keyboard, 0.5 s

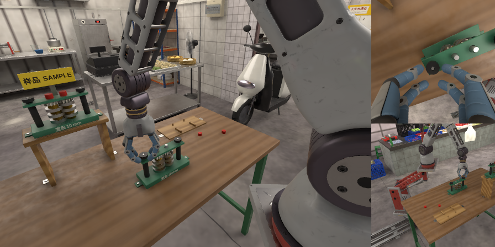R -147 385 480, 0 100 0, 96 0 29, 35, tips 18 -26 147, 18 25 147, -18 18 145, -18 -18 145. Base. Camera 516, -1 49 87, 100 2 0

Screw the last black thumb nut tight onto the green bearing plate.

> d10 r1 w12 q59 x1 thumb 0 1 0 index 0 -2 0 middle 0 3 0 ring 0 -3 0
